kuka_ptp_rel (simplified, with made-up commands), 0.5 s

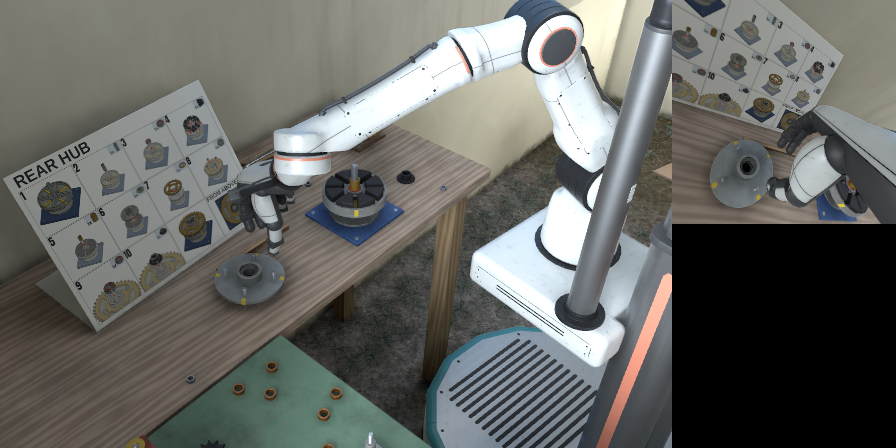R joints -70 24 90 -63 76 76, 394 540 104, 1 1 -100, 99 -16 1, 58, tips 22 28 177, 33 107 178, 9 107 178, -14 57 94, -31 56 84. Torso joints 394. Base. Camera -482 1052 957, 61 -47 -64, -62 -78 -1

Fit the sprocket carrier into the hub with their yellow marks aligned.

PTP_REL {A1 -0.93, A2 3.94, A3 -3.56, A4 1.86, A5 -5.65, A6 -5.17}
GRIP(58.6)
SET_thumb({thumb_x 0.0, thumb_y -2.0, thumb_z 0.0})
